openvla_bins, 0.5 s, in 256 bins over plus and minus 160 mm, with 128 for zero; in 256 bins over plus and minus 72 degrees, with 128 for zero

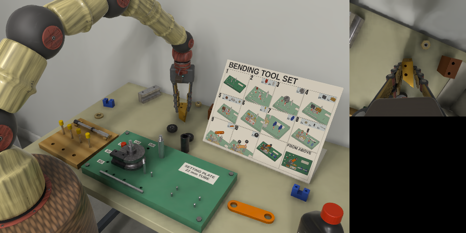R 34 -43 1347, 3 83 55, 99 6 -14, 30. Base. Camera 754, -3 -83 -55

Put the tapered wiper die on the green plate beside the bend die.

127 117 116 128 131 130 2 128 128 128
